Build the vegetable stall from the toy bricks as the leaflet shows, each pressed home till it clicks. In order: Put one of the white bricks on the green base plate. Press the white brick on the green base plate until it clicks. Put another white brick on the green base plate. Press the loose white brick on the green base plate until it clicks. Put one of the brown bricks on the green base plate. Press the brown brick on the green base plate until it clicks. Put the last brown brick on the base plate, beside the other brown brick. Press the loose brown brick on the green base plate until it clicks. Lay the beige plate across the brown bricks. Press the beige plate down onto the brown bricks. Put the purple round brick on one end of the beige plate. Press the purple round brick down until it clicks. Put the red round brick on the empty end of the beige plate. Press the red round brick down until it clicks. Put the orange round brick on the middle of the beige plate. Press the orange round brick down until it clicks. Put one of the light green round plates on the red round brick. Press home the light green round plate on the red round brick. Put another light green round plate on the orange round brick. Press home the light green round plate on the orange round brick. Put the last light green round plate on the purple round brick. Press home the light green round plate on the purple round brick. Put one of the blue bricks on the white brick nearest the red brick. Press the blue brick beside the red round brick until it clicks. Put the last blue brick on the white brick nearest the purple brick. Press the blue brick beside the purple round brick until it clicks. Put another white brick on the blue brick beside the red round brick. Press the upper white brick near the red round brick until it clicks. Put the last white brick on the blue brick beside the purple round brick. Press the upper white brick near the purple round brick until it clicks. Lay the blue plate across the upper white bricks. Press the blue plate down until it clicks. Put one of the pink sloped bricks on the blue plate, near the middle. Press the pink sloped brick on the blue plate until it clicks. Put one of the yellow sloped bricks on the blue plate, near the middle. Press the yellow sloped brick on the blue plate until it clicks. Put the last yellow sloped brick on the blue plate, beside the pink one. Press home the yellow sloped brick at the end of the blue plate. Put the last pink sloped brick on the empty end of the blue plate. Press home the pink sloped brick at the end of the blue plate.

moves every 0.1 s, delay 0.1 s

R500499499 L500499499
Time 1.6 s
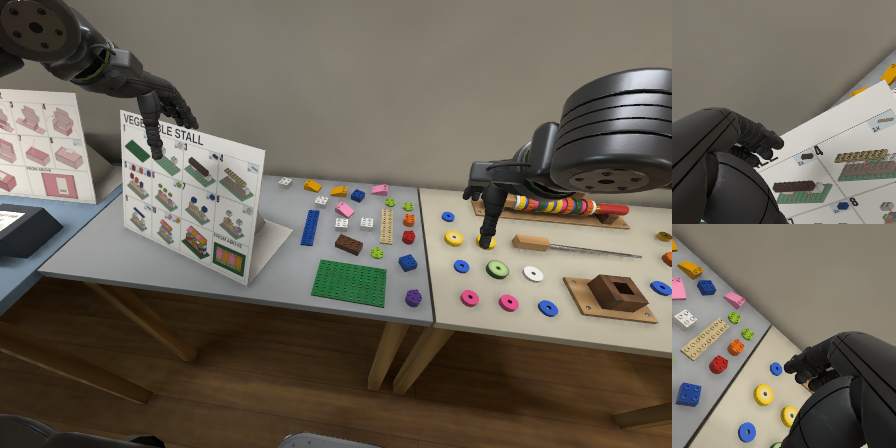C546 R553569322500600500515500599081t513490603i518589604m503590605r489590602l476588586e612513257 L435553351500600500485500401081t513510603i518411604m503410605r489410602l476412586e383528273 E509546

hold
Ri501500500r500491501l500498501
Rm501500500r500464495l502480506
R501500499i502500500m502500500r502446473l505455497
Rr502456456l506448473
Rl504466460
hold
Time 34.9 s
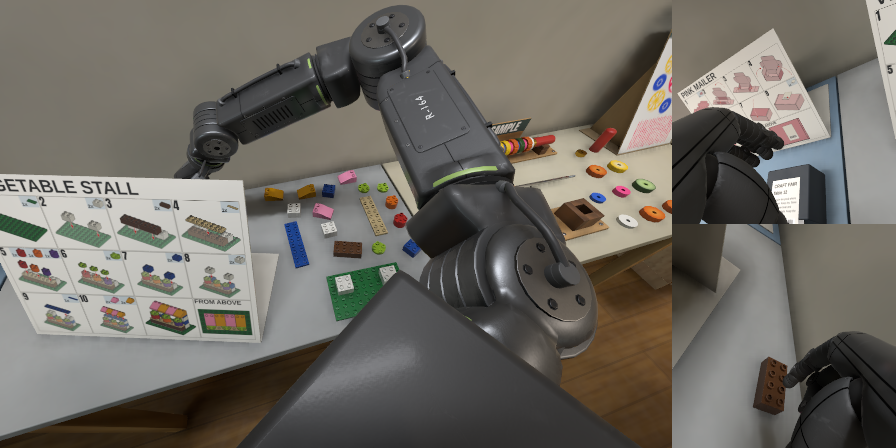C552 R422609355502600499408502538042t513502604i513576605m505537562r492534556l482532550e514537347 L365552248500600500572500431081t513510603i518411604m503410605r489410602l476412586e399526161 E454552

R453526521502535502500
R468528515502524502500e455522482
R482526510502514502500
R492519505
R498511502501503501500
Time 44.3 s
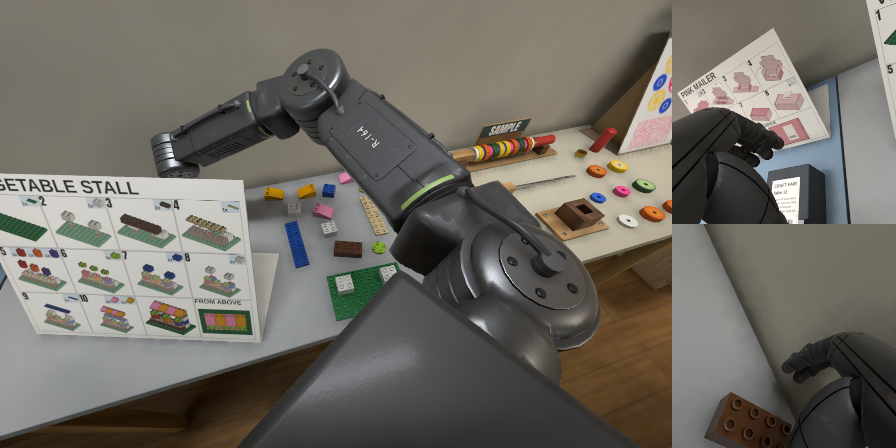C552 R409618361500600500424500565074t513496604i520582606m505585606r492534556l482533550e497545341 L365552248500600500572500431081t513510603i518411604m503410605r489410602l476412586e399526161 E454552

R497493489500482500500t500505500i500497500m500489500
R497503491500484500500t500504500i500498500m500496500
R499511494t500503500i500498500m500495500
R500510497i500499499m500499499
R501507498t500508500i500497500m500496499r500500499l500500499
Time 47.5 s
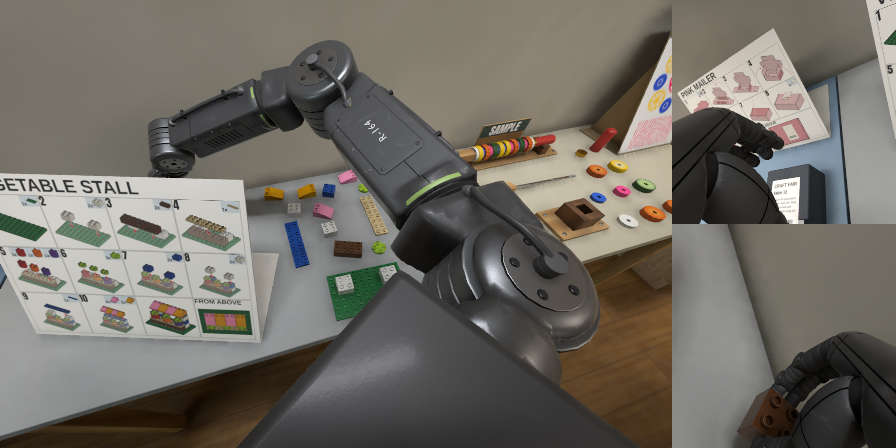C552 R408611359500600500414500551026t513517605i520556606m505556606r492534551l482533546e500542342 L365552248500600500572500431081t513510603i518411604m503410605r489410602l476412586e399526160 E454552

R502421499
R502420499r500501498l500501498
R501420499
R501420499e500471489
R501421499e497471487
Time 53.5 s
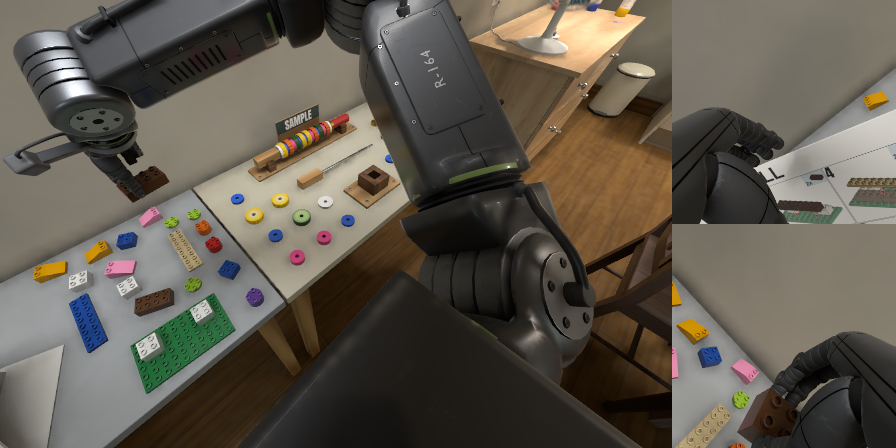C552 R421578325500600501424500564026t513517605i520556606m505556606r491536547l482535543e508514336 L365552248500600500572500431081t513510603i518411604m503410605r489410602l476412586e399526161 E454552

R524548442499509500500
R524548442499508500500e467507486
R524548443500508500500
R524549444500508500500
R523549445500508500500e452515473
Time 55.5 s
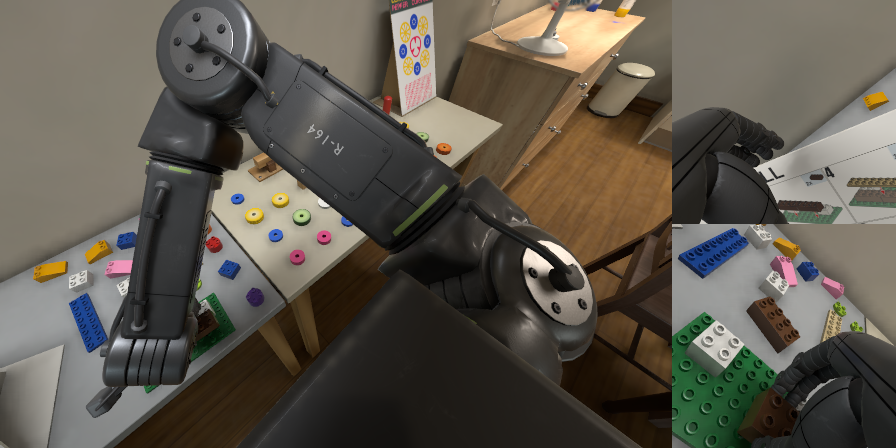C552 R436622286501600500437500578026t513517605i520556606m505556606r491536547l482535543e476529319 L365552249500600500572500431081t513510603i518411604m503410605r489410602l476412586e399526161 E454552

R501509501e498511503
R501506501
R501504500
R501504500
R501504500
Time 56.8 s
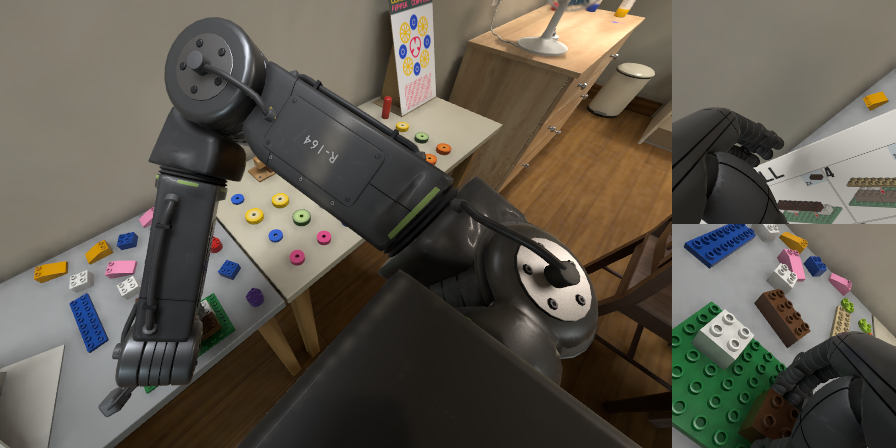C552 R435625286501600500436500577030t513515605i520557606m505557606r491536547l482535543e475533320 L365552249500600500572500431081t513510603i518411604m503410605r489410602l476412586e399526161 E454552

R503484499t500498500i500503500m500503500
R507479498t500493500i500509500m500509500r500499503l500500502
R512478496t500495500l500499503e507478498
R518485494t500499500r500498506l500498505e504481495
R522493492e501487494
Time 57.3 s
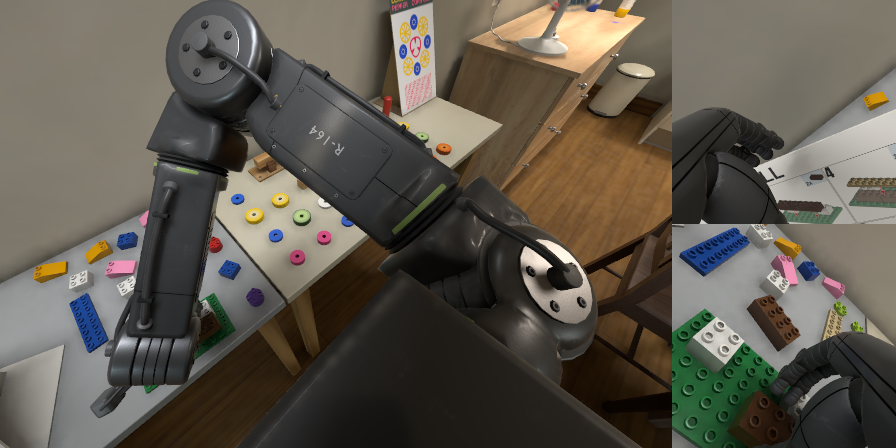C552 R437620286501600500436500577042t513510605i520565606m505565606r491535549l482534544e477529321 L365552249500600500572500431081t513510603i518411604m503410605r489410602l476412586e399526161 E454552

R520502493r500500503l500500503
R514507495r500500502l501500501
R509511497r500500502l501500501
R505512499l501500501
R503513499l500500501
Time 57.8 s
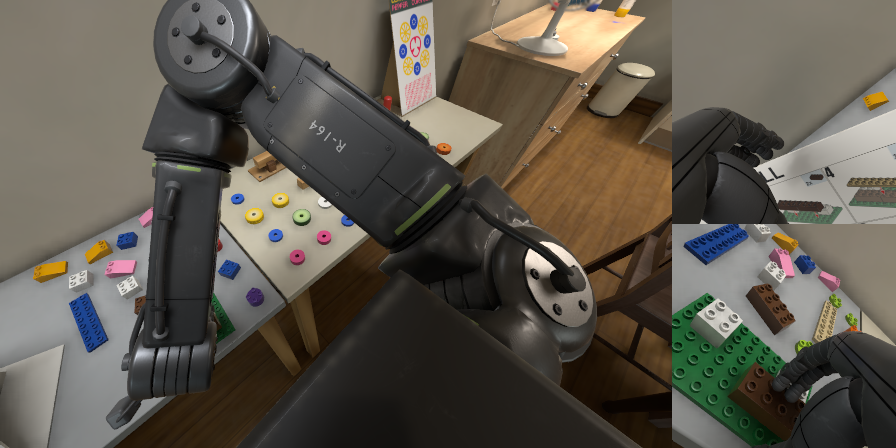C552 R443620283501600501436500577043t513512605i520567606m505567606r491534554l482533549e476527319 L365552249500600500572500431081t513510603i518411604m503410605r489410602l476412586e399526161 E454552

R502516500499500500500i500498500r500500501l500500501e496518503
R502518501e497520506
R502521501e496521504
R502520500i500497501
R502518500m500501500
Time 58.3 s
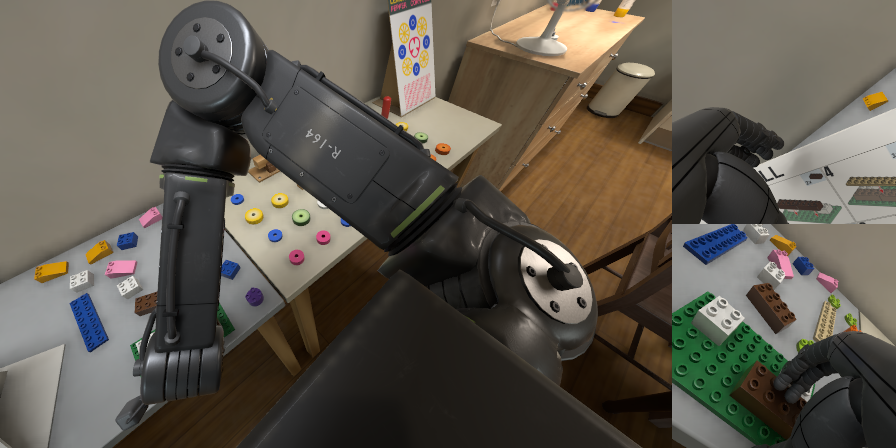C551 R442622284497600502437496577042t513512605i520567604m505566605r491534555l482533550e475531320 L365552249500600500572500431081t513510603i518411604m503410605r489410602l476412586e398526162 E454552

R502511500
R502503500e501494498
R502494500i501497503e504485497
R502488500m500502501e506478496
R502488500m500501501e505482495
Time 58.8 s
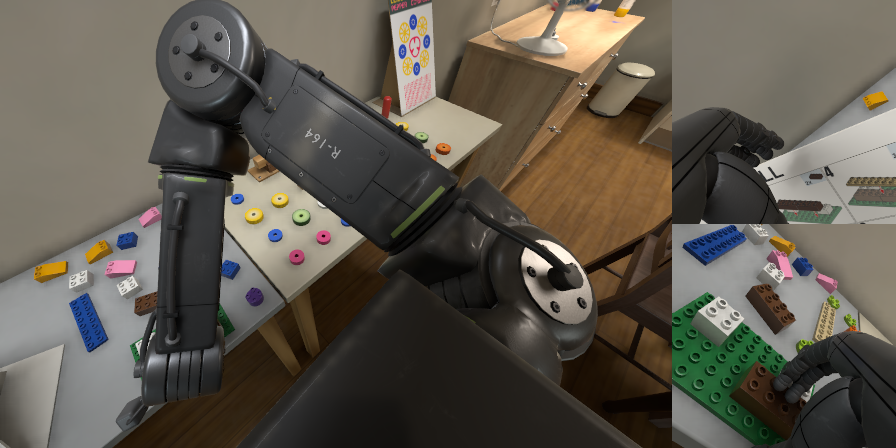C552 R443620284498600501436498577042t513512605i520567606m505567605r491534555l482533550e476527319 L365552249501600500572500431081t513510603i518411604m503410605r489410602l476412586e399526161 E454552

R502490499499500499500i500499500m500499500
Ri500501499m500499500
hold
hold
hold
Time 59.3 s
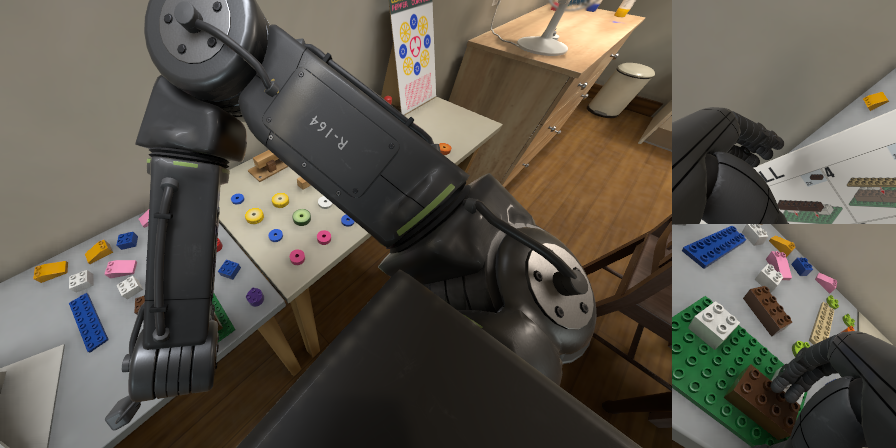C552 R443618283500600500436500577042t513512605i520566606m505567606r491534555l482533550e477524318 L365552249500600500572500431081t513510603i518411604m503410605r489410602l476412586e399526161 E454552

R496491504500502500500t500498500i499503500m500502500
R489484510500504500500t500493500i499507500m500507500
R475482520500508500500
R463486529500511500500e507495505
R451491538500515500500e501503503
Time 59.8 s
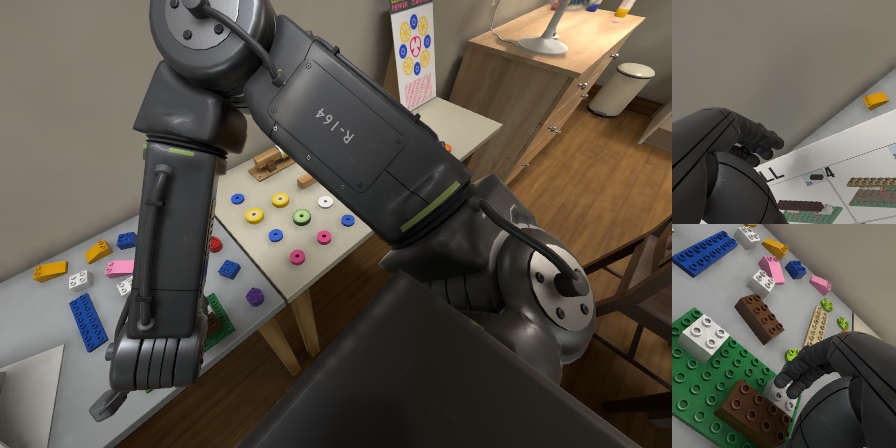C552 R439614287500600500441500580054t513506605i520572606m505573606r491534555l482533550e480522319 L365552249500600500572500431081t513510603i518411604m503410605r489410602l476412586e399526161 E454552

R444497542500517500500e495510501
R446503542500517501500e490518499
R452510537500514501500
R466516527500510501500e488528500
R481520516e491531504
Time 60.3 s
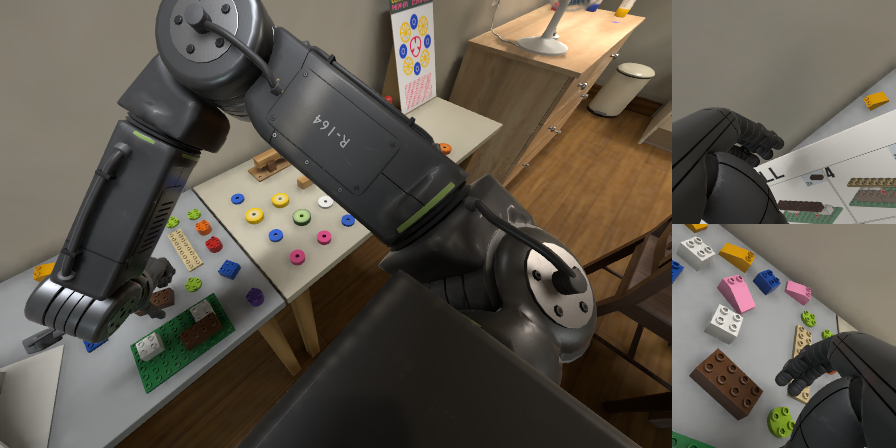C552 R418614302501600499458501591056t513505605i519573606m505573606r491534555l482533550e477528319 L365552249500600500572500431081t513510603i518411604m503410605r489410602l476412586e399526161 E454552

R492517508501503501500e495525505
hold
hold
hold
hold
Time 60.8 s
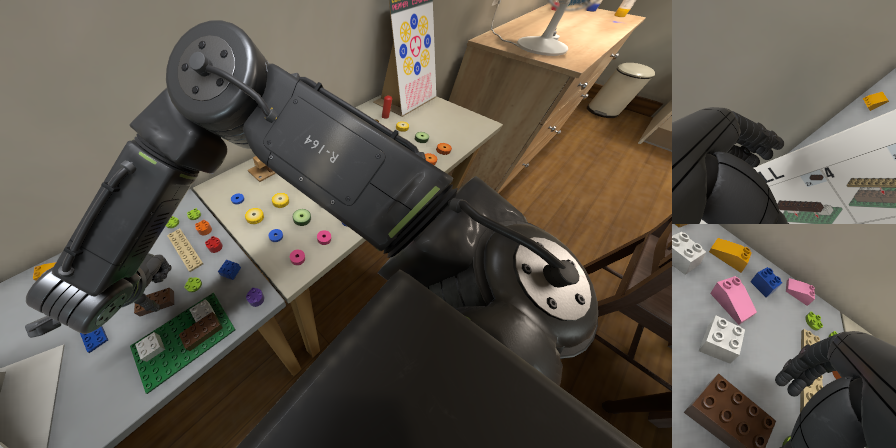C552 R415619305500600500462500592056t513505605i519573606m505573606r491534555l482533550e475534320 L365552249500600500572500431081t513510603i518411604m503410605r489410602l476412586e399526161 E454552

R501507499t500501500i500498500m500497500
R501514498t500504500i500496500m500495500
R501520498e496519501
R501520499i500496500m500495500e497519502
R501515500t500503500i500496500m500494500
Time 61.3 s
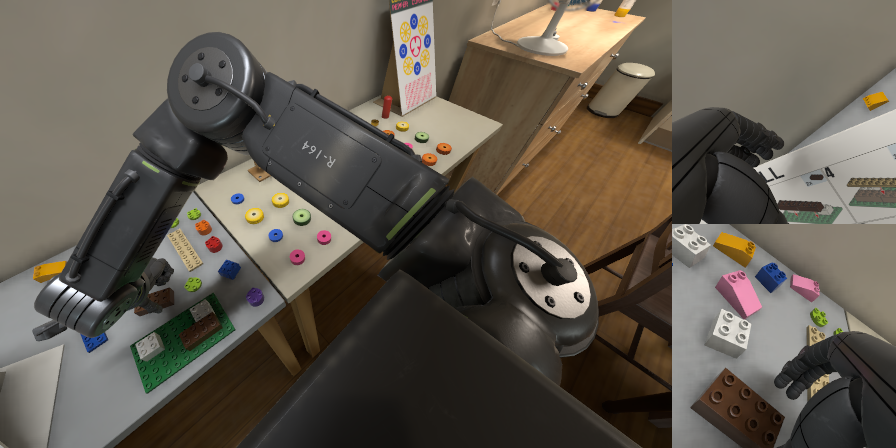C552 R415622304500600500462500592050t513507605i519570606m505569606r491534555l482533550e474536320 L365552249500600500572500431081t513510603i518411604m503410605r489410602l476412586e399526161 E454552

R501509500t500503500i500495500
Rt500504500i500495500m500494500
R501502500t500504500i500495500m500494500
Rt500504500i500494500m500494500
Rt500505500i500494500m500494500
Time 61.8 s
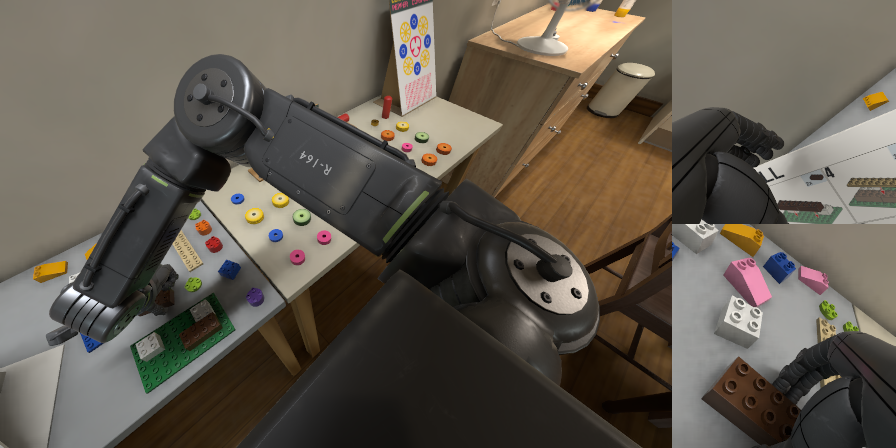C552 R415627304500600500462500592036t513512605i519562606m505560606r491534555l482533550e474540321 L365552249500600500572500431081t513510603i518411604m503410605r489410602l476412586e399526161 E454552

Rt500505500i500494500m500494500
Rt500505500i500494500m500494500
Rt500501499i500494499m500499499
Rt500507499i500497499m500496498
R502497500t501517497i499494498m500493497r500500498l500500498
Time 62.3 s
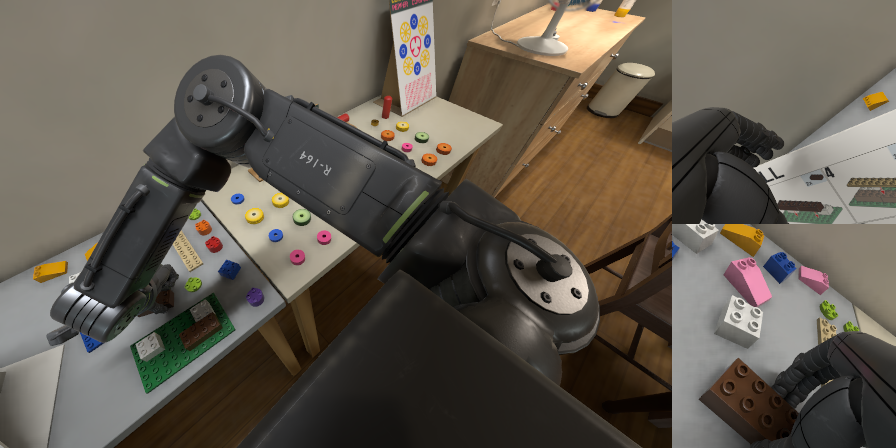C552 R415627304500600500462500592029t513514605i520555606m505555606r491534555l482533550e474540320 L365552249500600500572500431081t513510603i518411604m503410605r489410602l476412586e399526161 E454552

R502488499t502526494i499491497m500489496l501500498
R503476498500499500500t502525493i499490497r500500497
R508464489500495500500t502525493i499488497m499487495l501501498e508474502
R515459478500491500500r500500498e508461495
R524466462500484500500i498488496r500500498l500500498e507458490
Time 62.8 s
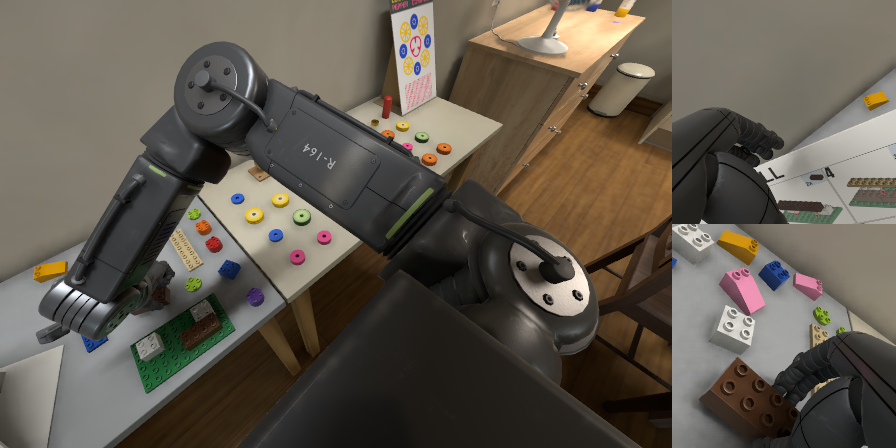C552 R415621304500600500461500592026t513517605i520556606m506555606r492534553l483533548e475537321 L365552249500600500572500431081t513510603i518411604m503410605r489410602l476412586e399526161 E454552

R532479450500479500500r500500498l500500498
R535493446499477500500
R534503449499478499500r500500498l500500498e497504498
R525512463499484500500e495519504
R516517476500489500500e493525504
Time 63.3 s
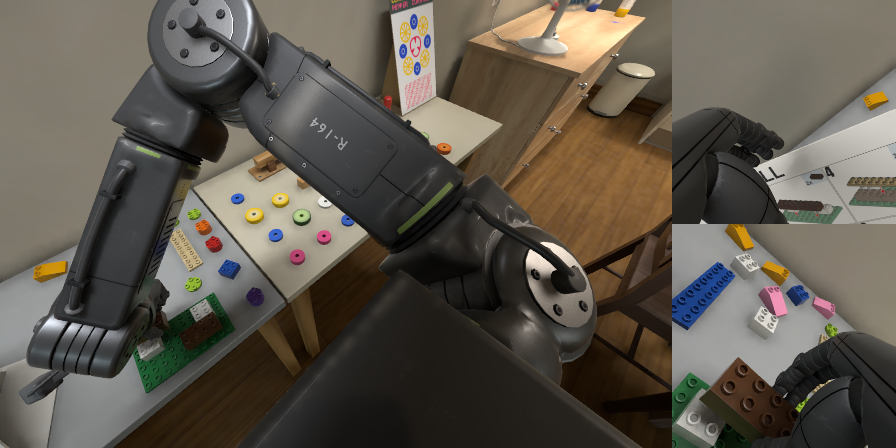C552 R427614285500600500437500577026t513517605i519555605m505555606r492534550l482534545e476527319 L365552249500600500572500431081t513510603i518411604m503410605r489410602l476412586e399526161 E454552

R509515488r500501498l500501499
hold
hold
hold
hold
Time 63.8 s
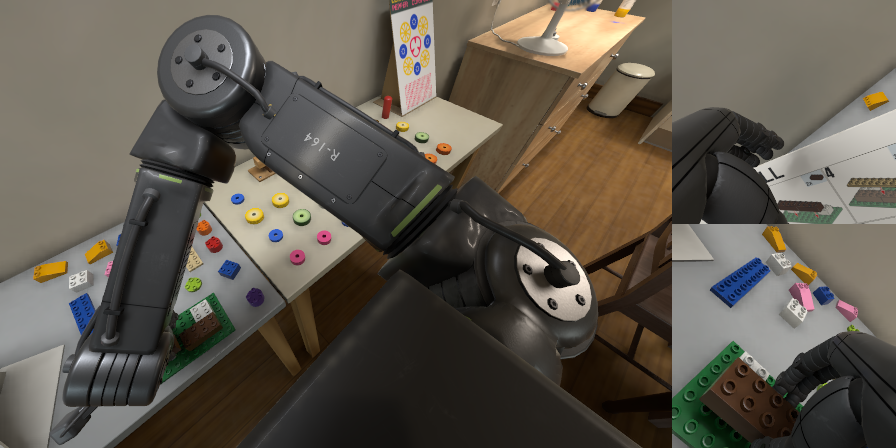C552 R430618280500600500432499573026t513517605i519555605m505555606r492535548l482534543e475532319 L365552249500600500572500431081t513510603i518411604m503410605r489410602l476412586e399526161 E454552

hold
R501504500499502500500
R501510501500503500500e497516502
R501515502500503500500e497518503
R502516504
R502512504
